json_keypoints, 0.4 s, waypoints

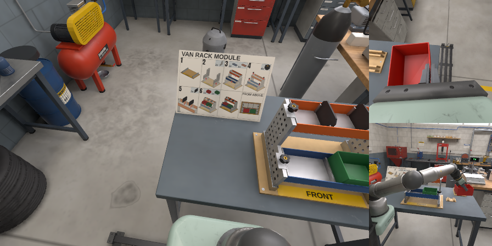R 230 -684 231, 12 -63 -77, -98 -19 0, 2. Base. Camera 8 159 681, 62 9 -78, 14 -99 0
{"arm": {"points": [215.4, -608.3, 323.1, 240.6, -681.9, 231.0, 218.5, -686.1, 231.0]}, "base": [0.0, 0.0, 0.000]}

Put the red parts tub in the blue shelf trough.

{"arm": {"points": [215.3, -606.9, 323.8, 239.6, -680.8, 231.9, 219.5, -684.6, 231.9]}, "base": [0.0, 67.3, 0.000]}
